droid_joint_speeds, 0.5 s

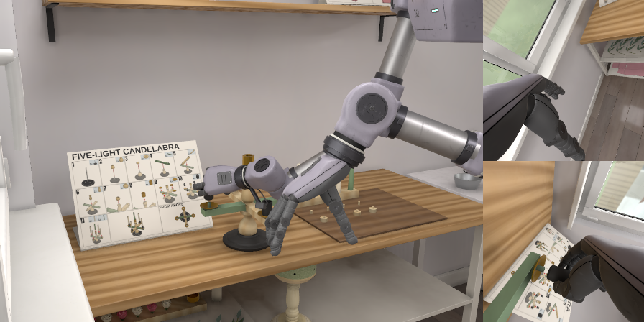R joints 9 -4 47 -119 -30 53, 566 -267 183, 40 -83 -40, 91 42 3, 22, tips 16 29 124, 22 66 126, 5 66 125, -12 43 56, -28 40 51. L joints -22 10 132 0 -82 0, 318 326 304, -15 17 -97, -99 4 16, 96, tips 15 12 123, 26 -105 124, 5 -106 125, -16 -106 122, -40 -102 103. Torso joints 790. Base. Camera 384 1024 618, 7 -96 -26, -100 -7 0

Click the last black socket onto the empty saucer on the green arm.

[0.04, 0.01, -0.11, -0.08, -0.01, 0.12, 0.94, -0.002, -0.003, 0.000, 0.000, 0.000, 0.000, 0.000, 0.000, 0.000, 0.000, 0.000, 0.000, 0.000, 0.000, 0.000, 0.00, 0.00, 0.00, 0.00, 0.00, 0.00, 0.00, 0.000, 0.000, 0.000, 0.000, 0.000, 0.000, 0.000, 0.000, 0.000, 0.000, 0.000, 0.000, 0.000, 0.000, 0.000, 0.000, 0.000, 0.000, 0.000]
